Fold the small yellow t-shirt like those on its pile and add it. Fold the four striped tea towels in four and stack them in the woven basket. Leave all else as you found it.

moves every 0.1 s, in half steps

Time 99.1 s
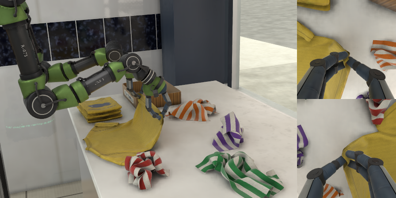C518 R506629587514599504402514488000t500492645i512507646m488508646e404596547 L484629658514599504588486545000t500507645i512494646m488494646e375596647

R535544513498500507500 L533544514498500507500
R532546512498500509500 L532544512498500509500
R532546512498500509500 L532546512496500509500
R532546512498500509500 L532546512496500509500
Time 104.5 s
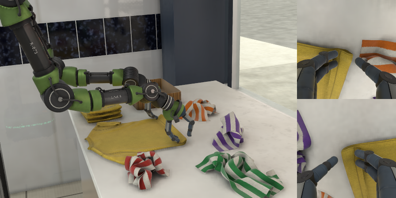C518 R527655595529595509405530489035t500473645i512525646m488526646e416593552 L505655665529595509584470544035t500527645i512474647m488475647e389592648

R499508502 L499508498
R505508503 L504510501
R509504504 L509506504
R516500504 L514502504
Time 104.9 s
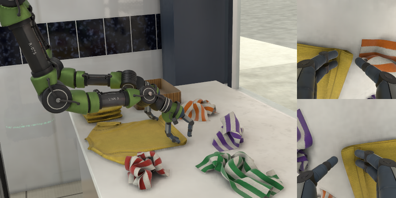C518 R527656596533594510407535489035t500473645i512525646m488526646e415594552 L506656665533594511583466544035t500527645i512474647m488475647e388593648

R516500504 L516498506
R516498506 L516498506
R516498506 L516498506
R516498506 L516500506i500501500
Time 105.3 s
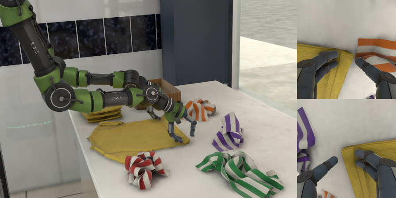C518 R530656596533594510407535489035t500473645i512525646m488526646e418593553 L509656665533594511583466544035t500527645i512474647m488475647e391592648

R516498504 L516498506
R516498506 L516498506
R516498506 L516498506
R516498506 L516498506
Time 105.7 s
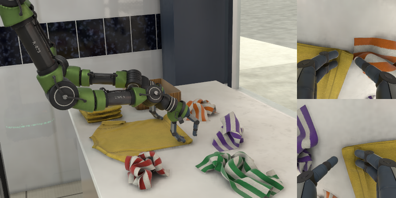C518 R533656597533594510407535489035t500473645i512525646m488526646e421592554 L511656666533594511583466544035t500527645i512475646m488475647e394591649

R514498504 L516498504i500499500
R511498503 L511498503
hold
hold
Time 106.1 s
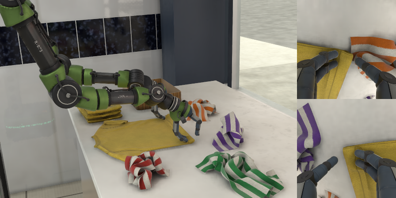C518 R535656598533594510407534489035t500473645i512525646m488526646e423591555 L514656667533594511583466544035t500527645i512474646m488475647e396590649

hold
hold
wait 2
R496488499500500506500t500503500i500497500m500496500 L498490499497500505500t500496500i500504500m500504500
R493480498497500511500t500504500i500496500 L495480495495500512500i500505500m500505500
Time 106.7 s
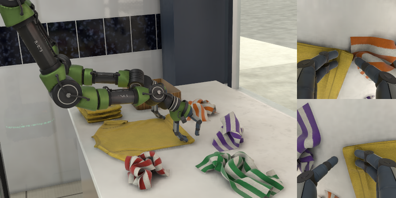C518 R535655598532594510406533489033t500474645i512524646m488524646e423591555 L514656667532594510583467544032t500525645i512476646m488476647e396590649

R489476497495500518500t500504500m500496500 L490476493494500516500t500496500m500505500
R484480496493500521500t500504500i500496500m500496500 L485478492493500521500t500496500i500505500m500505500
R480484495494500523500t500504500i500496500m500496500 L481484491492502523500i500502499m500502499
R477490494493500525500t500505498i500497499m500496499 L478490490493502525500t500491497i500507498m500507498
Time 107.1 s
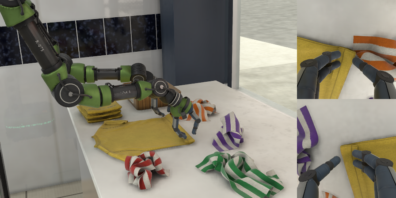C518 R533653597522597507403523488023t500479645i512519646m488520646e425590556 L512653666522597507586478545022t500520645i512481646m488481646e398589649

R476494494493498525500t500502500i500498500m500498500 L476494490493500525500t500498500i500501500m500502500
R476498494493498525500t500505499i500497499m500496499 L476498490493500525500t500494498i500505499m500505499
R477502494492500523500t500500501i500500501m500500501 L479500491492500523500t500501501i500499501m500499501
R479504493494500523500t500503500i500498500m500497500 L481504493492500523500t500502501i500499501m500498501
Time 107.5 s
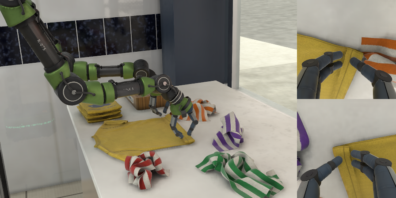C518 R529653596509600503401509487018t500483645i512518646m488517646e427589557 L508653664509600503588491546015t500516644i512484646m488484646e401588649

R484514494493500521500t500498501i500502501m500502501 L484514494493500521500
R489520497494500516500i500500501m500501501 L488520495494500516500
R493518498497500511500 L493518498497500511500
hold
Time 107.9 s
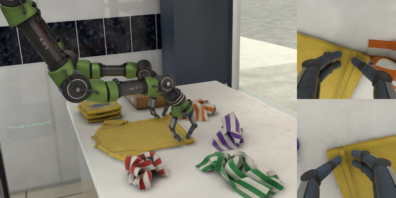C518 R527656596500600501401501487020t500481645i512518647m488518647e431587558 L506656664500600500589500546019t500519645i512482647m488482647e405586650

hold
Rm500500499
hold
hold
hold
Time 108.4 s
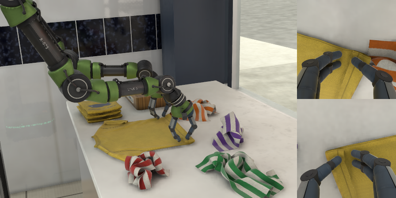C518 R527656595500600501401500487020t500481645i512518647m488518646e431587558 L506656664500600500589500546019t500519645i512482647m488482647e405585650

R500502500 L498502499
R500504500 L498504499
R500506500 L498508499
R498508501 L498508501
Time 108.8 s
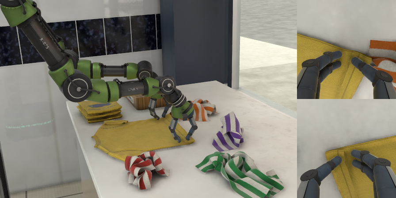C518 R527657596500600501401500487020t500481645i512518647m488518646e431587559 L506657663500600500589500546019t500519645i512482647m488482647e405585650

R498508501 L500508500
R498508501 L500508500
R498508501498500499500 L498508499
R498508499 L498508499
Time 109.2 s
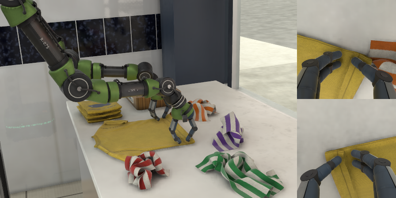C518 R528658596500600500401500487020t500481645i512518647m488518646e432587559 L506658663500600500589500546019t500519645i512482647m488482647e406585650

R498508499 L498508499499500498500
R498510499 L498510499
R498498501 L498498501500500500500t500501501
R498498499
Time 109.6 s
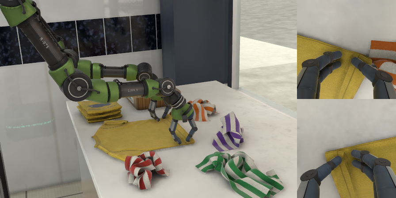C518 R528659596501600499401501487019t500482645i512518647m488518646e432587559 L506659663500600500589500546019t500519645i512482647m488482647e406585650

Rt500499501
Rt500499501
Lt500502500
hold
Rt500498500i500501499 L498500499
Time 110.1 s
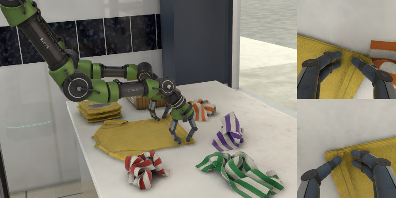C518 R528658596500600499401500487020t500481646i512518647m488518646e432587559 L506658664500600500589500546020t500519645i512482647m488482647e406585650

Rt500489500i500509499m500509500 L498500499t500511500i500491500m500491500
Rt500478499i500517499m500517500 L498500499t500522500i500483500m500483500
R498502499t500467498i500524500m500524500 Lt500533499i500475500m500475500
Rt500461496i500526500m500526500 L496502499t500539496i500474500m500474500
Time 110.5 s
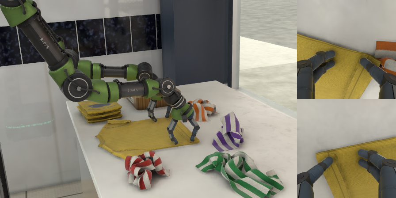C518 R527659595500600499401500487062t500457645i512536647m488536647e432587559 L506659663500600500589500546061t500543645i512464647m488464647e406585650

R498500501t500467495 Lt500533495
Rt500478496i500512500m500512500 L498500501t500522495i500488499m500488499
R498500501t500501501i500507500m500507500 L498500501t500510497i500493499m500492499
Rt500513504i500502500 Lt500501500i500495499m500494499
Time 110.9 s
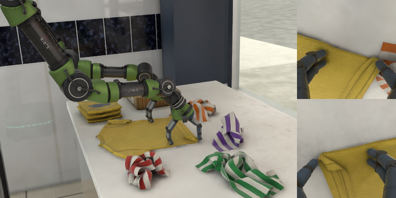C518 R527659596500600499401500487099t500435642i512551647m488551647e432587559 L506659663500600500589500546103t500569640i512449646m488449646e406585650

R498502499i500496500m500497500 Lt500489504i500503500m500503500
Rt500515503i500490500m500491500 L498500499t500480506i500509501m500509501
Rt500516502i500486500m500486500 Lt500476504i500513500m500514500
R498502499t500513501 L498502499t500480502i500512500m500512500
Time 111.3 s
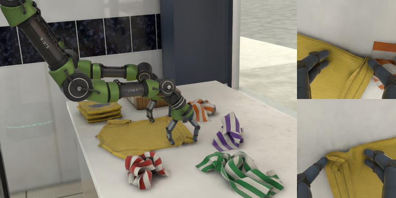C518 R527659595500600499401500487072t500454646i512542647m488543647e432587559 L506659663500600500589500546076t500550646i512458646m488457647e406585650

Rt500508500i500492500m500491500 L496504499m500509499
Rt500505499i500494500m500493500 Lt500492500i500507500m500507500
R498502499i500494500m500494500 Lt500495500i500506500m500506500
R496502499m500495500 L494502500m500504500
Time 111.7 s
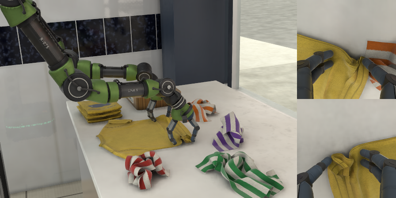C518 R527659595500600499401500487058t500460645i512535646m488536646e432587559 L506659663501600500589499546059t500542645i512466646m488466646e406585650

Ri500496500m500496500 Lm500503500
Rt500501500 Li500502500
L496504499
Rm500498500
R498502499 L496502499
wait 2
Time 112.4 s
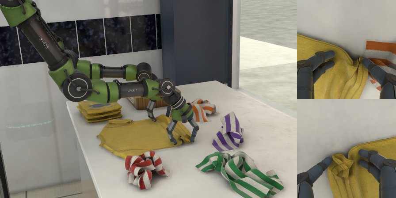C518 R527659595500600499401500487054t500461645i512533646m488533646e432587559 L506659663501600500589499546056t500541645i512468646m488468646e405586650

Lt500499500
R496500499 L496504499
R496502499
L494502500
Ri500499500
hold
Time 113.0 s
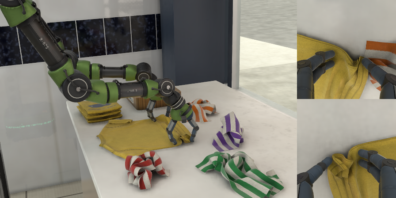C518 R527659595500600499401500487054t500461645i512532646m488532646e431587559 L506659663501600500589499546056t500541645i512468646m488468646e405586650

R498500499 L496504499
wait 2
R498498499 L496500499
R498488499i500500501m500501500 L496490499i500499500m500499500
R498474499502500499500i500503500m500503500 L496478499i500497500m500497500
R498462499i500506500m500506500 L496468499t500499500i500495500m500495500
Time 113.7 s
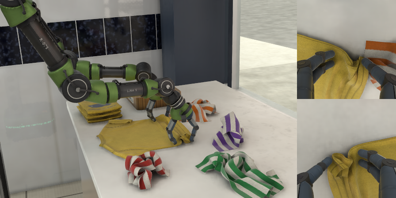C518 R526658595500600500401500487054t500461645i512532647m488532646e431587558 L505658663500600500589500546056t500540645i512467646m488467646e404586650

R496456499i500506500 L496458499t500499500i500495500m500495500
R493454498 L494456500
R493454498 L494454500
R493454496 L492456500
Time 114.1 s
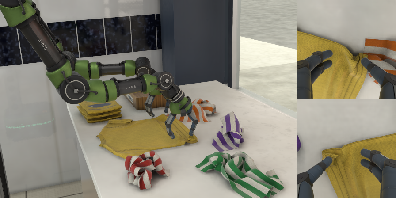C518 R526651595500600500401500487059t500461645i512538647m488537646e429588558 L505651663500600500589500546060t500540645i512463646m488463646e403587650

R492456494 L490454501
R490456493 L488456501
R489456491 L486456502
R487456491 L484456502
